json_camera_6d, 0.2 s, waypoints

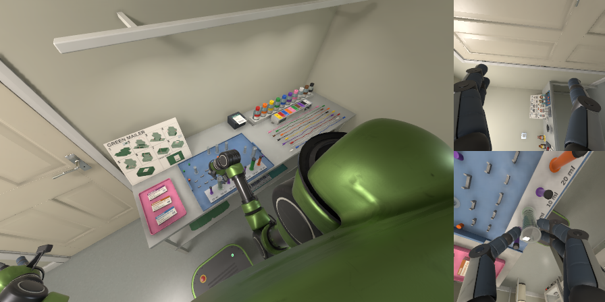R -42 158 852, 5 64 77, 93 25 -27, 26, tips 0 -22 144, 12 20 146, -12 22 146. L -643 297 416, -92 -30 24, 0 62 78, 126, tips 0 75 145, 12 -74 147, -12 -74 147. Base. Head -33 52. Camera 899, 0 -62 -78
{"right": {"position": [-0.042, 0.158, 0.852], "rotation": [0.369, -0.727, 0.579, 0.928, 0.252, -0.274], "gripper": 0.026, "thumb": [0.000, -0.022, 0.144], "index": [0.012, 0.020, 0.146], "middle": [-0.012, 0.022, 0.146]}, "left": {"position": [-0.643, 0.297, 0.416], "rotation": [0.388, -0.723, 0.571, 0.000, 0.620, 0.785], "gripper": 0.126, "thumb": [0.000, 0.075, 0.145], "index": [0.012, -0.074, 0.147], "middle": [-0.012, -0.074, 0.147]}, "base": [0.000, 0.000, 0.000], "head": [-0.579, 0.901]}

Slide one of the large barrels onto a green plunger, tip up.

{"right": {"position": [-0.038, 0.150, 0.847], "rotation": [0.369, -0.726, 0.580, 0.928, 0.257, -0.268], "gripper": 0.039, "thumb": [0.000, -0.029, 0.145], "index": [0.012, 0.029, 0.146], "middle": [-0.012, 0.029, 0.146]}, "left": {"position": [-0.643, 0.297, 0.415], "rotation": [0.388, -0.724, 0.571, 0.001, 0.619, 0.785], "gripper": 0.126, "thumb": [0.000, 0.075, 0.145], "index": [0.012, -0.074, 0.147], "middle": [-0.012, -0.074, 0.147]}, "base": [0.000, 0.000, 0.000], "head": [-0.579, 0.901]}
